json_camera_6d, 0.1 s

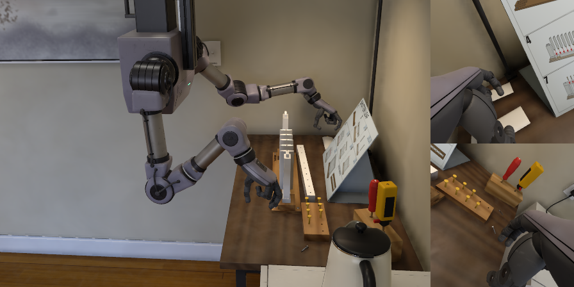R 133 170 1429, -10 93 34, 98 16 -14, 54, tips 15 12 124, 24 81 126, 5 81 125, -11 40 66, -27 38 59. L 500 -63 2149, 2 99 17, -98 -2 17, 35, tips 16 -12 113, 24 -81 114, 5 -43 74, -11 -40 66, -27 -38 59. Base. Camera 853, -3 -93 -37
{"right": {"position": [0.133, 0.170, 1.429], "rotation": [0.188, -0.322, 0.928, 0.977, 0.162, -0.141], "gripper": 0.054, "thumb": [0.015, 0.012, 0.124], "index": [0.024, 0.081, 0.126], "middle": [0.005, 0.081, 0.125], "ring": [-0.011, 0.040, 0.066], "little": [-0.027, 0.038, 0.059]}, "left": {"position": [0.500, -0.063, 2.149], "rotation": [-0.175, 0.171, -0.970, -0.985, -0.015, 0.175], "gripper": 0.035, "thumb": [0.016, -0.012, 0.113], "index": [0.024, -0.081, 0.114], "middle": [0.005, -0.043, 0.074], "ring": [-0.011, -0.040, 0.066], "little": [-0.027, -0.038, 0.059]}, "base": [0.000, 0.000, 0.000]}

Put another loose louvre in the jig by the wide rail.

{"right": {"position": [0.132, 0.170, 1.429], "rotation": [0.187, -0.323, 0.927, 0.977, 0.162, -0.141], "gripper": 0.054, "thumb": [0.015, 0.012, 0.124], "index": [0.024, 0.082, 0.126], "middle": [0.005, 0.082, 0.125], "ring": [-0.011, 0.040, 0.066], "little": [-0.027, 0.038, 0.059]}, "left": {"position": [0.516, -0.047, 2.186], "rotation": [-0.136, 0.315, -0.939, -0.990, -0.018, 0.138], "gripper": 0.035, "thumb": [0.016, -0.012, 0.114], "index": [0.024, -0.081, 0.114], "middle": [0.005, -0.043, 0.074], "ring": [-0.012, -0.040, 0.065], "little": [-0.028, -0.038, 0.059]}, "base": [0.000, 0.000, 0.000]}
